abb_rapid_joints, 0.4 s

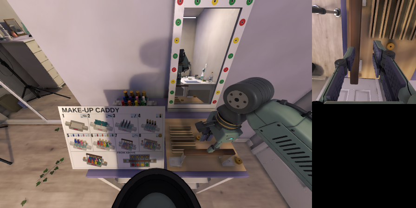R joints 115 96 -60 137 117 -105 113, 425 -205 160, 1 0 -100, 100 8 1, 33. Torso joints 601. Base. Camera 238 0 554, 72 0 -70, 1 -100 0
MoveAbsJ [114.6,95.9,-59.7,137.2,116.6,-105.0,113.1], vmax, fine, tool0;
g_MoveTo 33.3;
Set_torso [600.9];
Set_base [0.0,0.0,0.0];

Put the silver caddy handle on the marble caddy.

MoveAbsJ [119.5,97.1,-59.7,137.8,117.8,-104.1,112.8], vmax, fine, tool0;
Set_base [0.0,0.1,0.0];
